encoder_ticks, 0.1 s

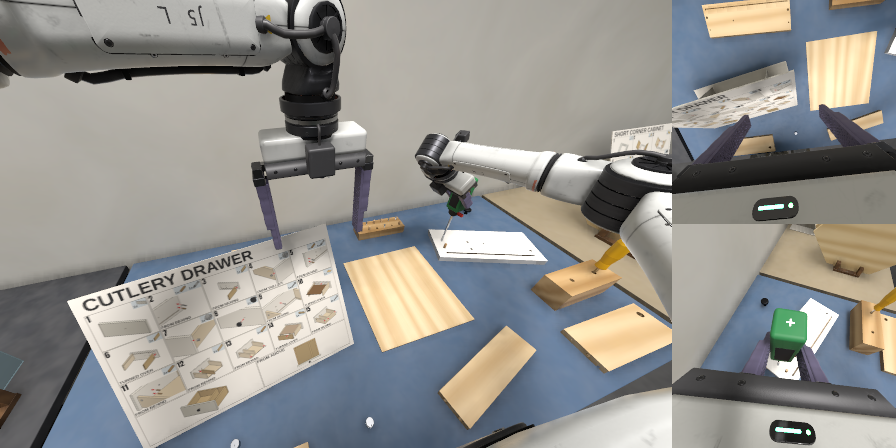R joints 91 50 -99 71 -131 92 -77, 580 -558 193, 13 -70 -70, -98 -17 -1, 42. L joints 123 -6 -104 68 -53 88 -111, 431 -84 316, 0 0 -100, 0 -100 0, 128. Torso joints 387. Base. Camera 150 -25 566, 74 -24 -64, -30 -95 0
3086,2619,919,2861,559,3095,1177,42,3446,1980,863,2822,1442,3047,787,128,387,0,0,2048

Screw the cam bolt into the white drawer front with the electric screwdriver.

3077,2615,917,2848,566,3089,1176,32,3444,1976,863,2814,1442,3049,784,128,386,0,0,2048
